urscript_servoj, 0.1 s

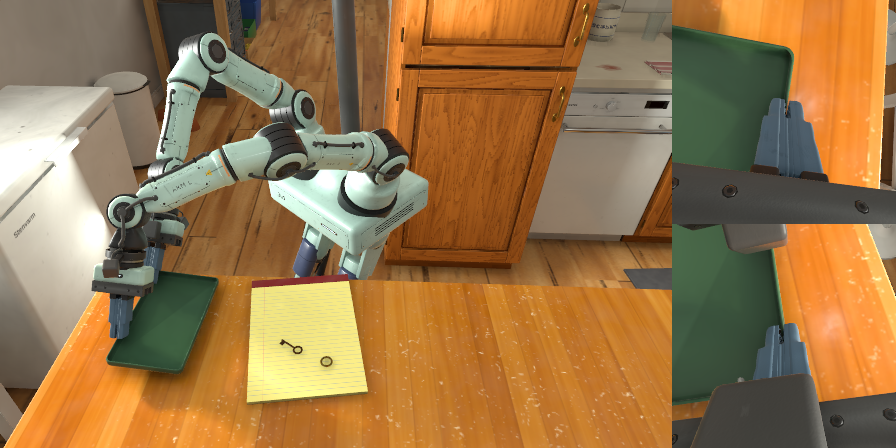R joints -19 40 0 97 0 0 -34, 542 60 46, 58 46 -68, 66 -75 6, 2. L joints -10 57 8 52 -65 58 -99, 648 156 46, 46 35 -82, 67 -74 6, 2. Torso joints 327. Camera 758 881 773, -53 -59 -61, -74 67 0
servoj([-0.3366, 0.7041, -0.0080, 1.6918, 0.0085, 0.0070, -0.5879]) # right
rq_move(248) # right
servoj([-0.1679, 0.9976, 0.1397, 0.9123, -1.1278, 1.0171, -1.7327]) # left
rq_move(248) # left
set_torso([0.327])

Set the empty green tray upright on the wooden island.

servoj([-0.2962, 0.7287, 0.0124, 1.6982, 0.0370, -0.0148, -0.5565]) # right
rq_move(255) # right
servoj([-0.1843, 1.0742, 0.1388, 0.8350, -1.1406, 1.0313, -1.8162]) # left
rq_move(255) # left
